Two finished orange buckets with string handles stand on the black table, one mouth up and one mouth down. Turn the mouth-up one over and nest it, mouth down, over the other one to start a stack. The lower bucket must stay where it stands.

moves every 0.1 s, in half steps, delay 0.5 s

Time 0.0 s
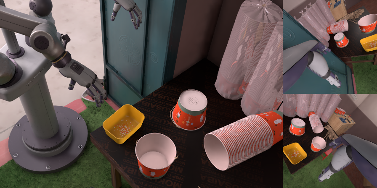C550 R461708433500600500593500464106t516488636i528615637m506616638r482616634 L489720556500600500406500535106t517512636i528385637m506384638r482384634

hold
Lt506497501i500496499m500499500
Lt532477502i502482492m500487498r500495499
Lt558441490i504466479m500471492r498480493
Lt555410467i505461469m500455481r497467483
Lt531418460i503473476m500458475r496466478
Lt503447470m500473478r497472476
Lt493475485i501494492m500487485r498483483
Lt493489494
Lt497495497i500498497
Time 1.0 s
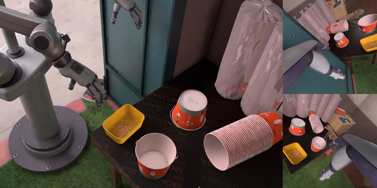C550 R461708433500600500593500464106t516488636i528615637m505616638r482616634 L489720556500600500406500535105t549491638i530368629m505371636r482377632

R507508496497500499500t500506501i499494501m500494500r501494500
R520522491496498497500t500511501i499489501m500488500r501488500
R535538485494496497500t500511501i499487500m500488500r501488500
R549550481491494496500t500512500i499489500m500488500r501489500
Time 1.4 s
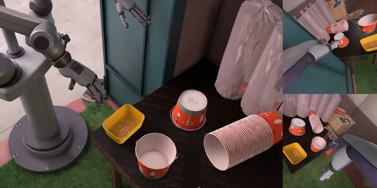C550 R461708433500600500593500464106t516488636i528615637m505616638r482616634 L489720556500600500406500535058t579409598i534340605m506329610r478339606

R557558479490490494500t500511500i499490500m500488500r501489500
R564566475491488491500t500511500i499489500m500488500r501488500
R567572473493486490500t500512500i499490500m500488500r501489500
R565574474494482489500t500511500i499490500m500488500r501488500
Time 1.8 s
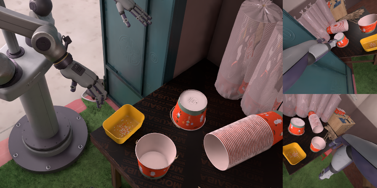C550 R463710432501600498594499465100t517493637i528609638m506610638r483610634 L489720556500600500406500535055t576404596i534338602m505327607r477336602

R564576475496478488500t500510500i499489500m500489500r501489500
R565578474500476487500t500508500i500495500m500495500r500495500
R556568477502476487500t500502500i499494500m500496500r500496500
R546560480504478491500t500503500
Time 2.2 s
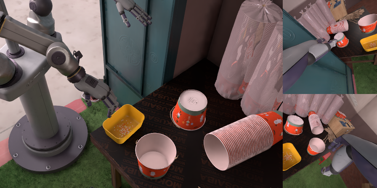C550 R475723427505600492596493472071t517508637i526595638m505595638r484595634 L489720556500600500406500535055t576404596i534338602m505327607r477336602

R541550483502480492500t500502499i500496499
R542556482503476494500t500502500i500499500
R544570481505468497500
R539580484505468502500i500501500
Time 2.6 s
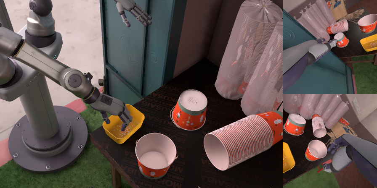C550 R487738423512599491598487485048t517519637i525583638m506582638r485583634 L489720556500600500406500535055t576404596i534338602m505327607r477336602

R533578489505472504500
R527560495503478505500
R516548496503486505500
R508528498502492504500
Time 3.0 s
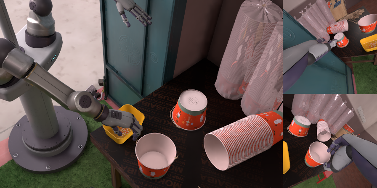C550 R499753419520598496598480504040t517523637i525579638m505580638r486581634 L489720556500600500406500535055t576404596i534338602m505327607r477336602

R504512498
R502502499
R500500500500500500500
hold
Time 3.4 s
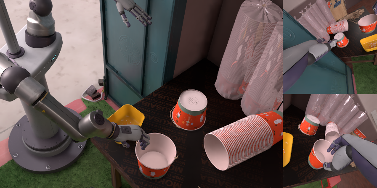C550 R505769418516599503596484523041t517523637i525580638m506580638r486581634 L489720556500600500406500535055t576404596i534338602m506327607r477336602

hold
R503518501
R503540501t500504500i500498500m500497500r500497500
R505562502t500506500i500495500m500495500r501494500
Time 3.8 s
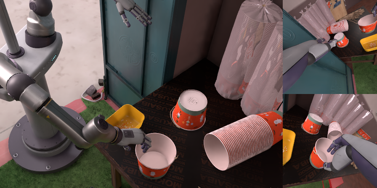C550 R506773417514599504595485527041t517523637i525580638m505580638r486581634 L489720556500600500406500535055t576404596i534338602m505327607r477336602

R508568502m500495500
R509566504t500505500i500495500m500495500r501494500
R507552501t500505500i500495500m500495500r501494500
R507540501t500505500i500495500m500495500r501494500
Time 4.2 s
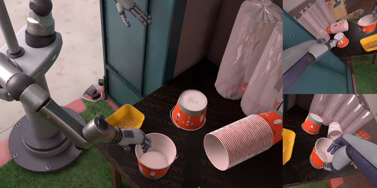C550 R506774418514599504595485527041t517523637i525580638m506580638r486581634 L489720556500600500406500535055t576404596i534338602m505327607r477336602

R505530502t500505500i500495500m500495500r501494500
R503514501t500505500i500495500m500495500r501494500
Rt500505500i500495500m500495500r501494500
R500500500t500505500i500495500m500495500r501494500
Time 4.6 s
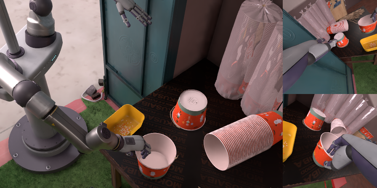C550 R507788418514599504595485527030t517529637i525575638m506574638r486575634 L489720556500600500406500535055t576404596i534338602m506327607r477336602

Rt500505500i500495500m500495500r501494500
Rt499505500i500495500m500495500r501494500
Rt499505500i500495500m500495500
Rt500505500i500495500m500495500
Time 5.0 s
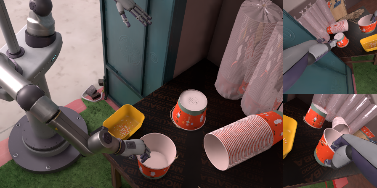C550 R508795418514599504595485527017t517535637i524568638m506568638r487567634 L489720556500600500406500535055t576404596i534338602m506327607r477336602

Rt500505500i500495500m500495500
Rt501506498i500498499m500499499r500497499
Rt501512495i500495497m500499498
R500498500t502516493i499492496m500498498r500496498 Li500503504m500502503r500502503
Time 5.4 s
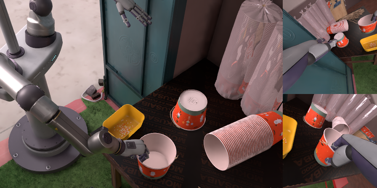C550 R508795418514599504595485527005t517540637i523562638m506562638r487559634 L489720556500600500406500535055t576404596i534338602m505327607r477336602

R500480500t501515494 L500504491496498502500i499508510m500508510r501508509
R500462500501500502500i499490497m500497499 L501506481494496506500i498512514m500512513r501511513
R500456500508504502500i499489496r500498499 L501510472490492510500i498512513m500511512r501511512
R499458498517508502500 L502514465486490512500i498514512m500512511r502514513
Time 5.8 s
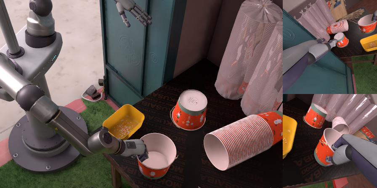C550 R508795418514599504595485527000t517543638i523559639m506557638r488558634 L489720556500600500406500535055t576404596i534338602m506327607r477336602

R499464498525512500500 L502518453483486514500i498515511m500518514r502515512
R501468497530516502500 L502520444481484515500i500500499m500501500r500500499
R501472497533516503500 L501522438480482518500t498498499i500504502m500505503r500504502
R498476496532516501500 L500524436479482520500t496497499i499509505m500510506r501508505
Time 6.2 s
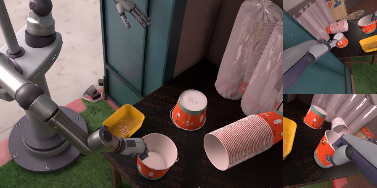C550 R508791418514599504595486527000t517545636i523560638m505557637r488556634 L489721554498600498406499534048t576404596i533346611m506334616r478343610

R498478496532516501500 L501526434477480521500t495496499i499513508m500515510r501513509
R499480498530516502500 L502526436477478521500t496497499i499510506m500512507r501511507
R501484497531516504500 L501526438477478521500t503502501i500497499m500499499r500501500
R500486496533516503500 L502526440479480520500t504503501r500497498
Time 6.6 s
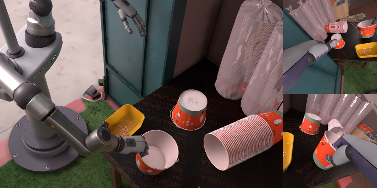C550 R508782419513597520597484516000t517545636i523559638m505557637r488557634 L489725544489598485403493525032t576404596i531361623m506350630r480358624

R498490496532516501500 L503526442482478521500
R498494496530516502500 L502526444482478521500
R500496496530516502500 L502524444482476521500
R500498496532516501500 L504524444482476521500
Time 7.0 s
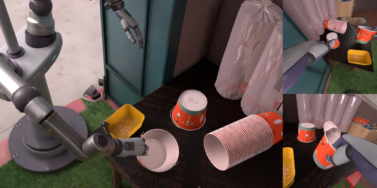C550 R508777419515590540599484500000t517545636i523559638m506556637r488557634 L489730529477591466403480512019t571400594i530370629m506360636r481367629

R498500496532516501500 L503526446482476521500
R500504496533516503500 L503528446482476521500
R501508497530516502500t499514495 L503526446484476520500
R501510497530516502500 L504526448484476520500
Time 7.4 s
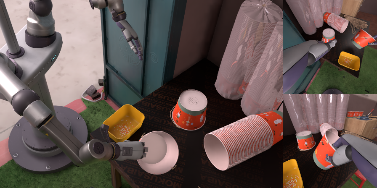C550 R508774419520579558598488484000t517545636i523559638m505556637r488557634 L489735515470581449406466501026t575403595i531365626m505356633r480364627

R498512496532516501500 L501528447484474520500
R498516496530516502500 L502526449484474520500
R498518496531518504500 L502526449484474520500
R501520497531516504500 L506526452484474520500
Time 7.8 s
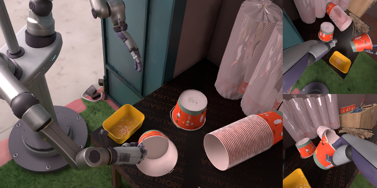C550 R508774419526563573595495470000t517545636i523559638m505556637r488557634 L490740502469568433414450490026t575403595i531365626m506356633r480364627

R501522497530516502500 L504526452484474520500
R500526500530516502500 L504528452486474521500
R499526498526514502500 L503524460487476518500
R499528498521510500500 L503522464488478516500
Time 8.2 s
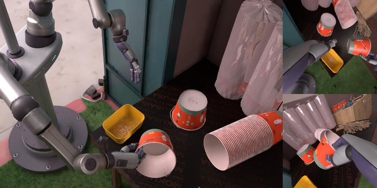C550 R509775419535545582591505458000t517545636i523559638m505556637r488556634 L490746490473554420426436482026t575403595i531365626m505356633r480364627

R500534500512506501500 L502518470489482513500
R502536499 L503514476492486511500
R502532499 L502512483495490507500
R499522498t500510497i499492497m500498499r500499500 L501506488496492505500
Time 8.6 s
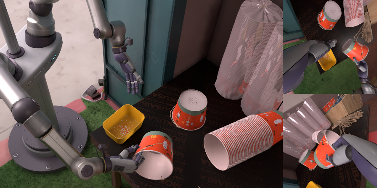C550 R509779418545526585585518450000t517545636i523559638m506556637r488556634 L491751479482541410441423477026t575403595i531365626m505356633r480364627

R499512498t500504499i500497499m500499500 L499504494
R500504500t500499500i500501500m500501500r500501500 L499502498
Rt500499500i500502500m500502500r500501500
Rt500498500i500502500m500502500r500503500
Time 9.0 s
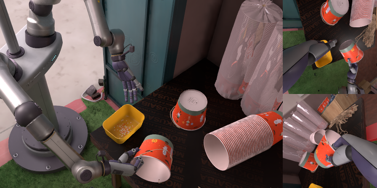C550 R509785418549518585582523448000t517545637i523559638m506556637r488556634 L492754473491532406452416476026t575403595i531365626m506356633r480364627

Rt500498500i500502500m500503500r500503500
Rt500495500i501505500m500507500r499507500
Rt500490500i501509500m500511501r499511500
Rm500510501r499511500
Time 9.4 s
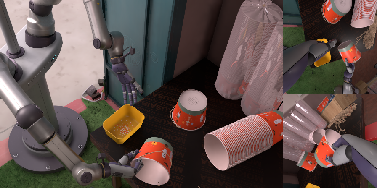C550 R509789418549518585582523448000t517544637i523560638m505557637r488557634 L493755470494530405455414476026t575403595i531365626m506356633r480364627

hold
hold
hold
hold
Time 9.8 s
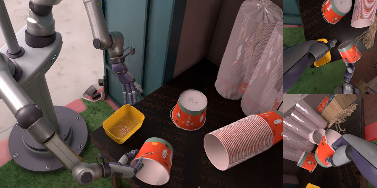C550 R509789418549518585582523448005t517541637i523563638m505561637r487561634 L493755471494530405455414476026t575403595i531365626m505356633r480364627

hold
R493498488t500495500i500504500m500505500r500504500 L501502497499498503500
R487494475t500490500i501510500m500510500r499510500 L503502494497494504500
R477492462t500485500i501515500m500515500r499515500 L503504489496492505500
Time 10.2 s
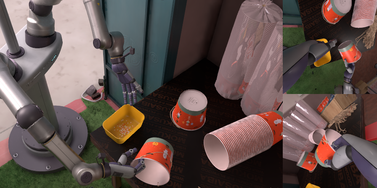C550 R509789418549518585582523448022t517532637i524571638m505571638r486572634 L493755471494530405455414476026t575403595i531365626m506356633r480364627

R473490453t500483500i502517500m500516500r499516500 L502506487494490506500
R470490448502500499500t500482500i502517500m500517500r498517500 L503508485493488508500
R470488448500500500500t500482500i502517500m500518500r498518500 L504508482491486509500
R475484454494500501500t500481500i502517500m500519500r498518500 L505510479491484509500
R482478462486502503500t500482499i501514500m500518499r499514500 L506510477490482510500
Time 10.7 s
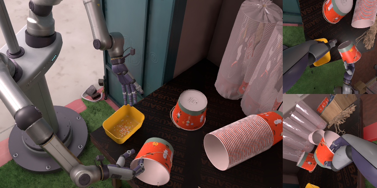C550 R507788415549518585582523448035t517526637i525577638m505577638r486578634 L493756470496528404458413476026t575403595i531365626m505356633r480364627

R493476474478502505500t500487498i501510499m500514499r499513500 L505512475488482511500
R500474479472502506500i501506499 L505512475489480513500
R508474489467502506500i501505499m500503500 L506514474489478513500
R512470496465502507500 L505514472486478512500
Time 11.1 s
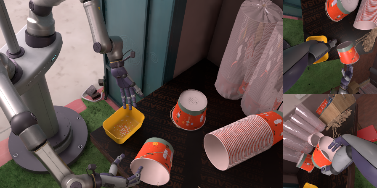C550 R501786404549519585582523448079t517504637i527599639m506599638r484600634 L494757466504523403465409477026t575403595i531365626m506356633r480364627

R516470505464502508500 L506518469486478512500
R519470510464504508500 L506518469485476515500
R523472517464504508500 L506518469485476515500
R523472522464502508500 L505518468484476513500
